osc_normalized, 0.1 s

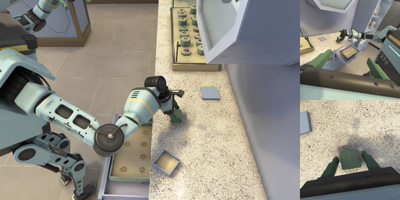R 519 -521 919, 33 -36 -88, -74 -67 0, 72. L 448 110 1278, -13 -93 -33, -99 12 4, 110. Camera 11 -922 1688, 45 52 -72, 74 -67 -3

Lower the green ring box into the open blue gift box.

[-0.001, 0.003, -0.001, 0.000, 0.000, 0.000, 0.16, 0.000, 0.000, 0.000, 0.000, 0.000, 0.000, -1.00]
